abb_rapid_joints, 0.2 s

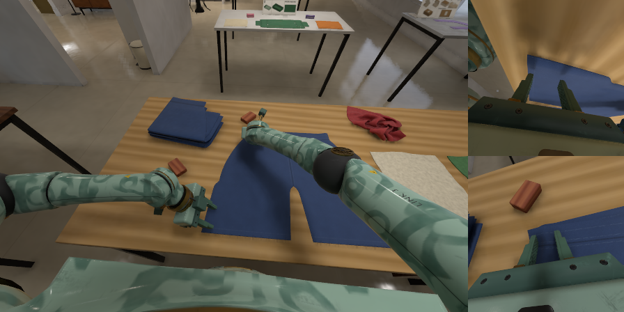R joints 67 -5 -95 32 41 -46 -96, 685 -40 858, 71 -1 -71, -1 -100 0, 33. L joints 53 52 -90 126 74 -59 -2, 286 94 879, -1 -51 -86, 100 -3 0, 50. Torso joints 392. Base. Camera 122 7 1421, 60 5 -80, 8 -100 0
T_ROB_R: MoveAbsJ [67.4,-4.6,-94.6,32.3,41.4,-46.2,-96.3], vmax, fine, tool0;
T_ROB_R: g_MoveTo 33.4;
T_ROB_L: MoveAbsJ [52.6,51.8,-89.5,126.3,74.1,-59.1,-1.5], vmax, fine, tool0;
T_ROB_L: g_MoveTo 50.0;
Set_torso [391.7];
Set_base [0.0,0.0,0.0];

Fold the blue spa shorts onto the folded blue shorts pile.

T_ROB_R: MoveAbsJ [67.3,-3.7,-94.7,33.3,41.0,-46.2,-95.7], vmax, fine, tool0;
T_ROB_R: g_MoveTo 27.6;
T_ROB_L: MoveAbsJ [52.7,51.8,-89.5,126.3,74.1,-59.2,-1.5], vmax, fine, tool0;
